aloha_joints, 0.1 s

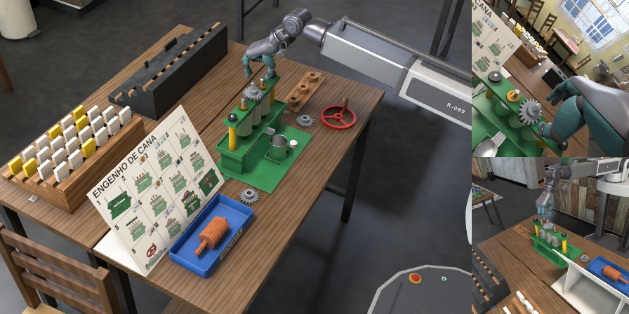R joints 5 97 206 7 -61 -14, 835 -38 304, -1 -3 -100, 99 12 -1, 45, tips 15 18 122, 24 78 123, 6 77 123, -8 31 76, -18 31 67. Torso joints 707. Base. Camera 215 1208 1324, 35 -62 -70, -87 -49 0
[0.091, 1.685, 0.206, 0.118, -1.061, -0.243, 0.48, 0.015, 0.018, 0.122, 0.024, 0.078, 0.123, 0.006, 0.077, 0.123, -0.008, 0.031, 0.076, -0.018, 0.031, 0.067, 0.707, 0.000, 0.000, 0.000]

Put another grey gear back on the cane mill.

[0.138, 1.697, 0.193, 0.136, -1.080, -0.263, 0.48, 0.015, 0.018, 0.122, 0.023, 0.078, 0.123, 0.006, 0.077, 0.123, -0.008, 0.031, 0.078, -0.018, 0.032, 0.070, 0.707, 0.000, 0.000, 0.000]
